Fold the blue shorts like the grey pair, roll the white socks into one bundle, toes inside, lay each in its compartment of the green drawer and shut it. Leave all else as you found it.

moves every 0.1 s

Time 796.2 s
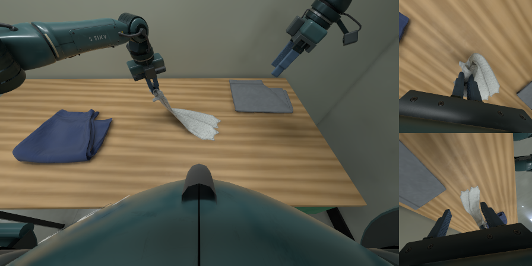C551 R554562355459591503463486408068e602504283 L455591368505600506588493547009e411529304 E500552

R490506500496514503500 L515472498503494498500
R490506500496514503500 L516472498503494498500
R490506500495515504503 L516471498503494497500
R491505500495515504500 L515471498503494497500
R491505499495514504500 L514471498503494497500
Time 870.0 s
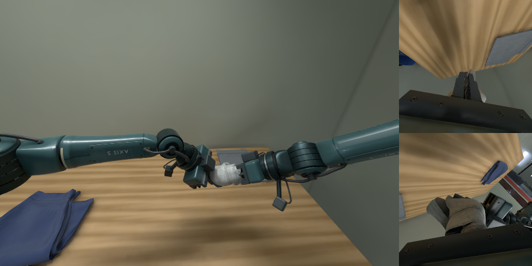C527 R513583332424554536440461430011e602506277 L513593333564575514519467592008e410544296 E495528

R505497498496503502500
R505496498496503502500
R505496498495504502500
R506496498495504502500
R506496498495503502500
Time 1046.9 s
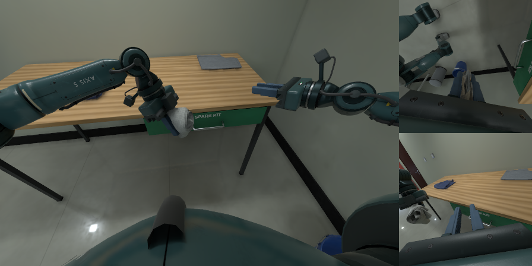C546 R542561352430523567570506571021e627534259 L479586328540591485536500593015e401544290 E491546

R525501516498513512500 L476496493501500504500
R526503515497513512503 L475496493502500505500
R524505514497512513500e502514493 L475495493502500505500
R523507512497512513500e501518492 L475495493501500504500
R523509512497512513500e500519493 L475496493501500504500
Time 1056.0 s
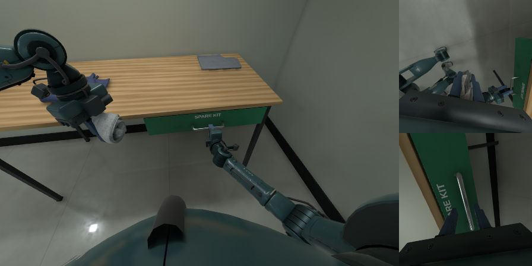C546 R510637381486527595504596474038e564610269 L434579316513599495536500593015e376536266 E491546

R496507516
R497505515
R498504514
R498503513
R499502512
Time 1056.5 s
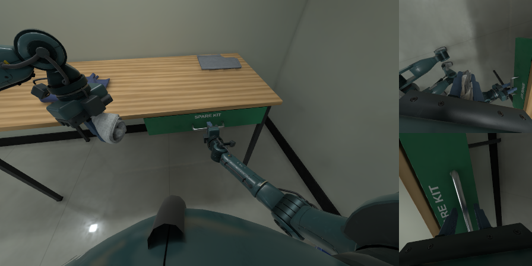C546 R508639389485526595504597474038e558608275 L434579316513599495536500593015e376536266 E491546

R499503510
R499502509
R499502507
hold
R500500501
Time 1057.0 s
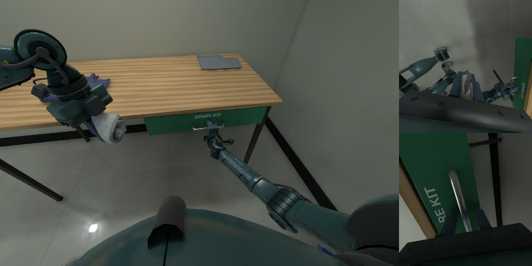C546 R508640393485526595504597474038e555607279 L434579316513599495536500593015e376536266 E491546

hold
hold
hold
R500500500500500500462
hold
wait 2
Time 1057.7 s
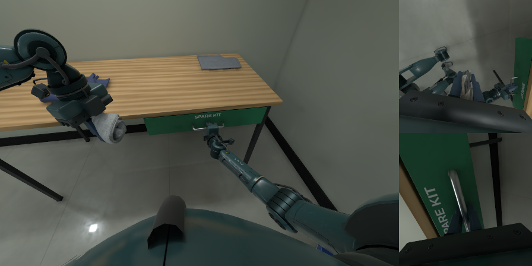C546 R508640393485526595504597474012e555606279 L434579316513599495536500593015e376536266 E491546

hold
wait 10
R500499498
R501499496
R501499493
R501499489
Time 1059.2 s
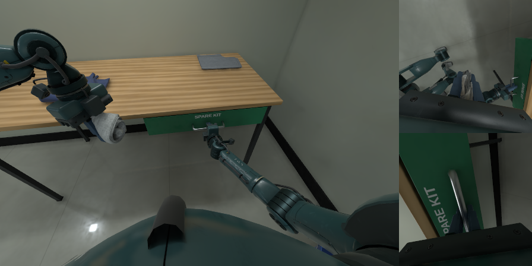C546 R508640392485526595504597474012e555607278 L434579315513599495536500593015e376536266 E491546

R502499487
R502499486
R502499483
R503499480
R503499477
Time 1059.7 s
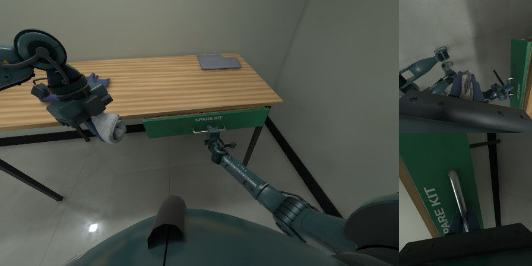C546 R509640386486526595504597474012e559609273 L434579315513599495536500593015e376536266 E491546

R504499473
R504499469
R504500467
R505500465
R505500463
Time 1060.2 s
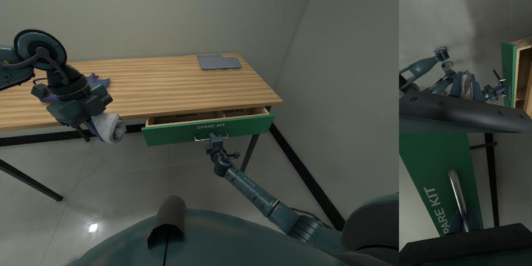C546 R511640372486526595504597474012e566613261 L434579316513599495536500593015e376536266 E491546

R505500462
R505500462
R505500462
R504500463
R504500465
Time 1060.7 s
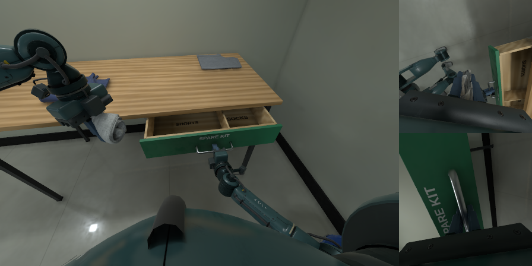C546 R514640354486526596504597474012e573614247 L434579316513599495536500593015e376536266 E491546

R504500467
R503501470e512497479
R503501472e511497481
R502501476
R501501480
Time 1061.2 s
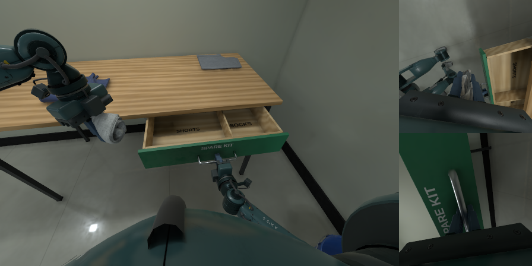C546 R516639341486525596504597475012e577613237 L434579316513599495536500593015e376536266 E491546

R500501487
hold
hold
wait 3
R500501489
R501501484
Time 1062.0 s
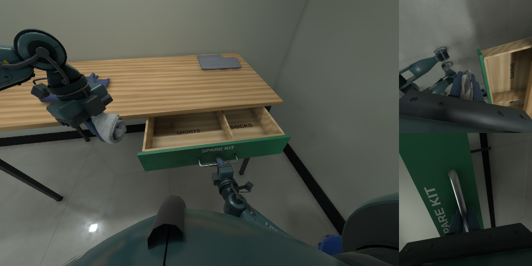C546 R517639338486525596504597475012e578613235 L434579316513599495536500593015e376536266 E491546

R501501479
R502501477
R502501476
R502501477
R501501480
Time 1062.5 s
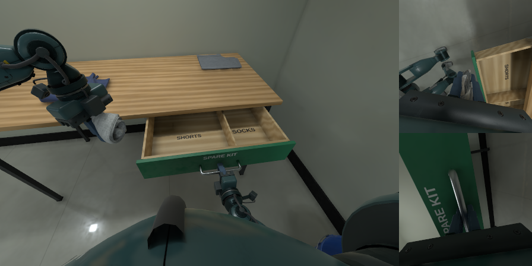C546 R518639330486525596504597475012e581611228 L434579316513599495536500593015e376536266 E491546

R501501483
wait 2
R499501494
hold
R499501493
R500501490
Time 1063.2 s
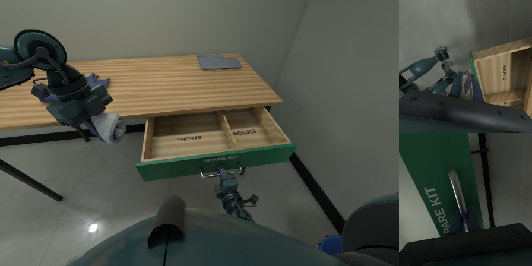C546 R518639327486525596504597475012e582611226 L434579316513599495536500593015e376536266 E491546

R500501485
R501501482
R501501480
R501501481e508494492
R501502484e509495497
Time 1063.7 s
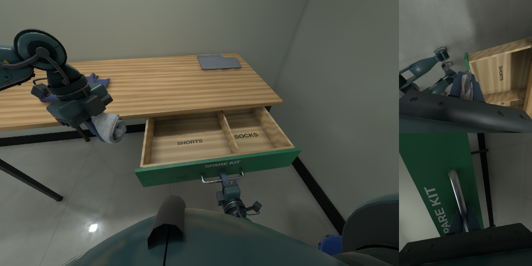C546 R519639321486525596504597475012e584609222 L434579316513599495536500593015e376536266 E491546

R500502489
hold
hold
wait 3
Re510497509
R499502493e517495521
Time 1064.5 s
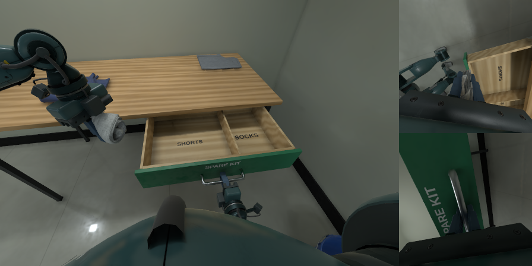C546 R519639320486525596504597475012e586608224 L434579316513599495536500593015e376536266 E491546

Re518494526
Re516494526
Re515494527
R499502493e513494523
R500502488e509495510
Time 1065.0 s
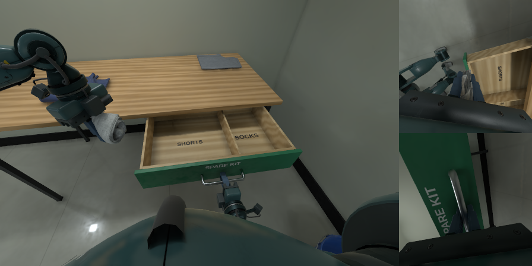C546 R520639319487525596504597475012e594606239 L434579315513599495536500593015e376536266 E491546

R500502484e506496497
R501502481e504497488
R500502483e503498486
R500502488
hold
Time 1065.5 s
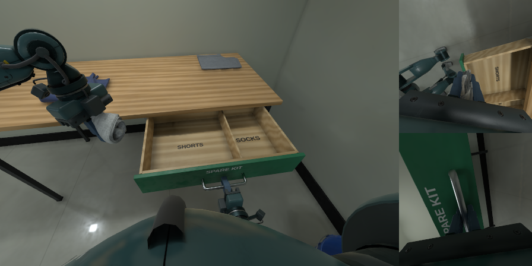C546 R520639315487525596504597476012e595605236 L434579316513599495536500593015e376536266 E491546

hold
hold
R499503493e504497505
Re506496512
R499503493498499500500e506496514
R500503491495499500500e506496508
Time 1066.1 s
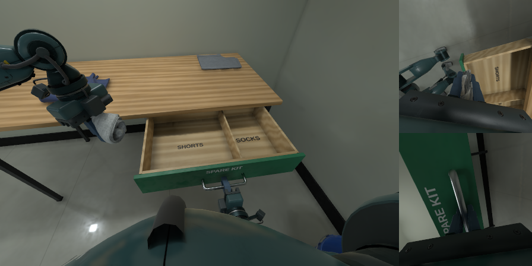C546 R520639315487525596504597475012e597604241 L434579316513599495536500593015e376536266 E491546

R500504488492499500500
R500504484489499499500
R500504483488499499500e507494502
R500503484489499499500e507494504
R500503486490499500500
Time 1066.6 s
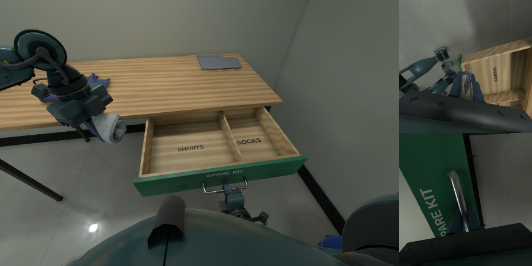C546 R521640311488542590507591459012e599602243 L434579316513599495536500593015e376536266 E491546

R500502488
hold
hold
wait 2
Re503497508
Re504496515
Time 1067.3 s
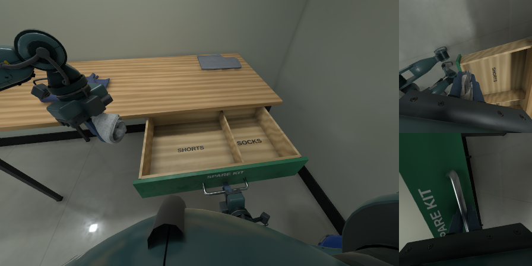C546 R521640310487544589507590456012e600601244 L434579316513599495536500593015e376536266 E491546

R499501493498500501500e504496514
R499501490495499500500e503496507
R500502487493499500500e503496502
R500502485491500500500e504496502
R501502484491500500500e504496504
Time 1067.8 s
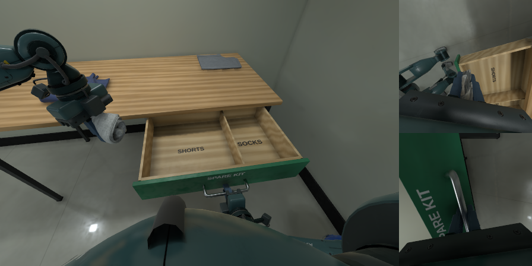C546 R521641307488551585508586450012e601599249 L434579316513599495536500593015e376536266 E491546

R500501484491500500500e504497505
R500501486493499500500e503497504
R500500489e502497502
R499500492
R499500493498500501500
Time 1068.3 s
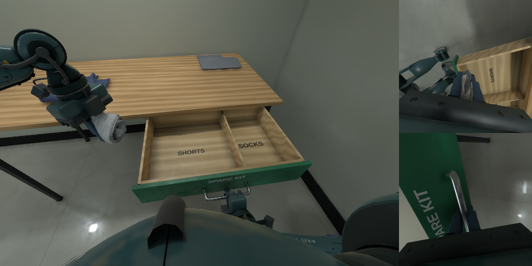C546 R522641304488557581509582443012e602598252 L434579316513599495536500593015e376536266 E491546

hold
hold
R499500495499500501506
R500500495499500501510
R501500496499500501505 L500500499500501500500
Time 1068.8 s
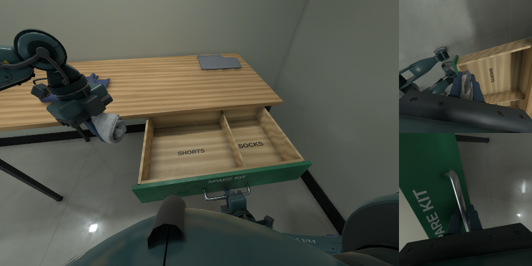C546 R522641304488558580509581442021e602598252 L434579316513599495536500593015e376536266 E491546

R502500501499500500505 L500500500
R502500503 L500500500501501500500
R502500503500500500516 L500500500501501500500
R503500502 L500500500500502500500
R503500501 L500500501500502500500
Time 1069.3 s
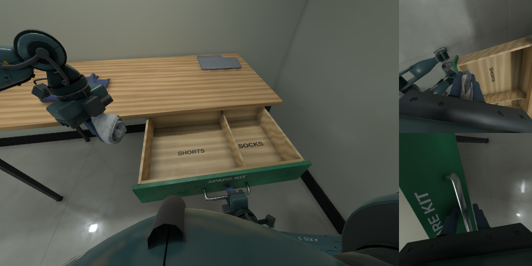C546 R523641304488559580509581442034e604597252 L434579316513599495539500592015e376536266 E491546

R503500500 L500500500501503500500
R504499499 L500499500501505500500
R504498497499500500500 L501499500501507500500
R505498496498500500500 L501500500501509500500
R506497495498500500500 L501500500502512501500
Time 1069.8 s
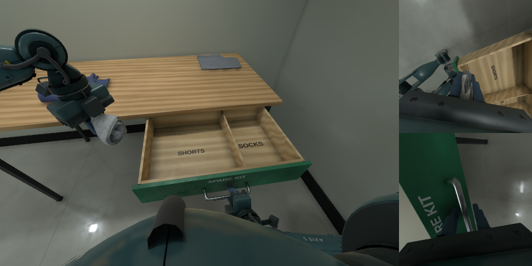C546 R525641304488560579509580441034e606595252 L435579316513599495547499588015e376536267 E491546

R505496495498500500500 L502500501502513501500
R503497497e502500491
R501499499e499504483 L500500500500503500500
Re497506479
Re496506478
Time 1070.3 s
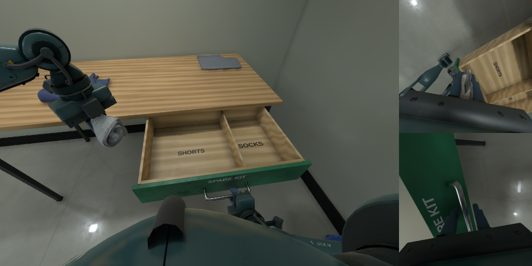C546 R526639302488562578509579439034e607595246 L435579316511599495558498581015e376536267 E491546

R501499500e497504480 L501500500501502500500
R503497497499500499500e501500488 L502500500502508500500
R506496495498500499500 L502500501502514500500
R508495495497500499500 L502500501502517501500
R509495496497500500500 L502500501502517501500
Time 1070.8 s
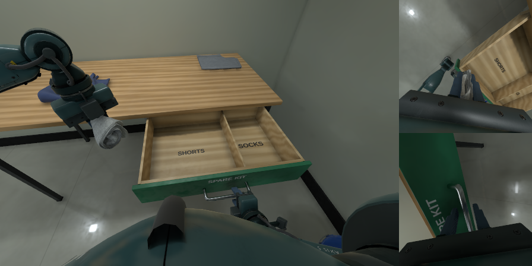C546 R528638301489563577509577437034e608595240 L436579316510599496569496572015e377536268 E491546

R510495497497500500500 L502500500502516501500
R511495499496500499500 L502500500502516501500
R515496501496500499500 L502500500502516501500
R520496502495500499500 L502500501502516501500
R527496503494500499500 L501500501501516502500
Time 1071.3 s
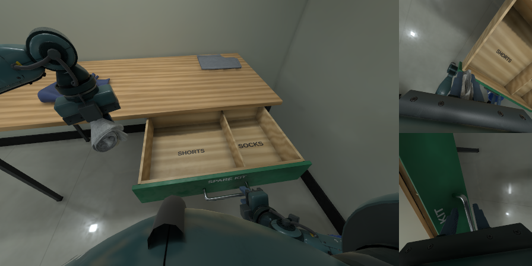C546 R536635300489569571510572431034e615587243 L437579316507600497588495547015e378536269 E491546

R533496504494500499500 L501500500501517502500
R537497505493500499500 L502500500502517502500
R540496505493500499500 L502500500502517502500e502495502
R541495505492500499500 L502500501501517502500
R540495505492500499500 L502499501501517502500
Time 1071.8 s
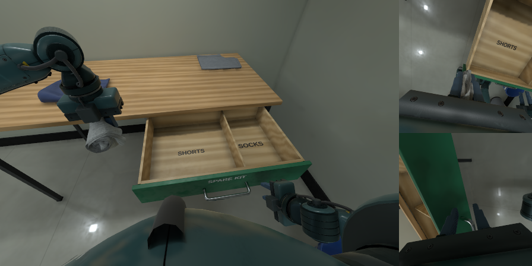C546 R557633303491578562512562423034e627558250 L438579317502600498598498518015e379535271 E491546

R537494505492500498500 L502500501501518502500
R534493504492500498500 L503500500502518502500
R530491504492500499500 L504500500502518501500
R528489504491500499500 L504500501502518500500
R527487504491500498500 L505500502502518500500
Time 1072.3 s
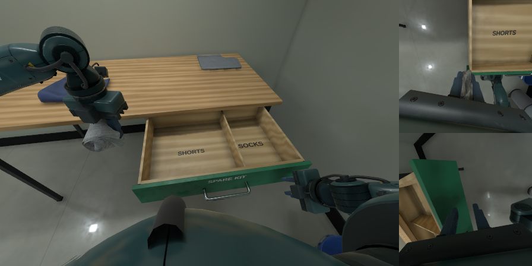C546 R573629305492586550513551415034e627528256 L439579317500600501599500489015e380535272 E491546

R527485504490500498500 L506500502502518501500
R526483505490500498500 L508500502502518501500
R525481505490500498500 L508500502502518501500
R523480505490500498500 L508500501502519500500
R519482505491501499500 L508499501502517500500
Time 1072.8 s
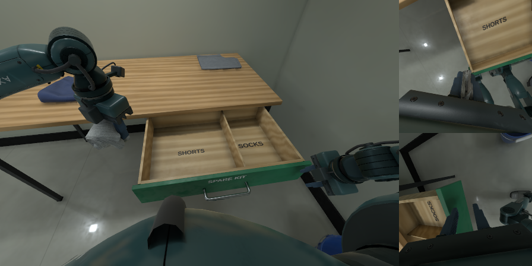C546 R587620307495594534514534407034e614500265 L443579318500600505590502457015e382536274 E491546

R510490503e477477514
R503497501498500500500e500498497 L501500501500503501500
Re510507489
Re512508488 L500500500
Re513510487
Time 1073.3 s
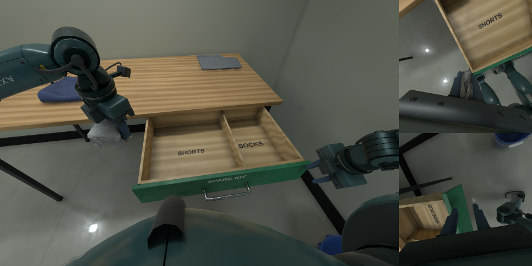C546 R591616309496596528514528405034e611496265 L444579318500600506585503447015e383536275 E491546

Re515512485
Re515514483
Re515515482
Re515517481
Re515518481
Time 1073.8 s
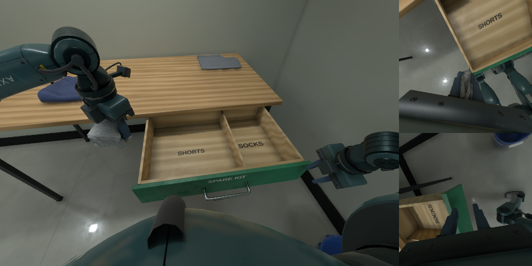C546 R591616309496596528514528405034e619503256 L444579318500600506585503448015e383536275 E491546

R501500500e514519482
R506494502498500499500e508509486 L503500500501506500500
R513486504494500499500e499495493 L507500501501513500500
R517482506492500499500 L509500502502517501500
R516482507493500499504 L509500502502518501500
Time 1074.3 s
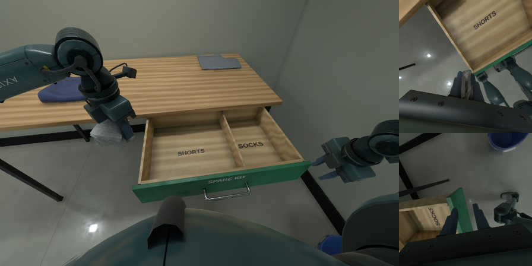C546 R596612310497598521514521403034e622505250 L447579319500600508577505436015e384536276 E491546

R514483507494500499500 L509500502502518501500
R513483508495500499505 L509500502503518502500
R513484510496500499500 L510500502504518502500
R512484511496500500500 L512500502504518503500
R510484512496500500500 L512500503504518503500
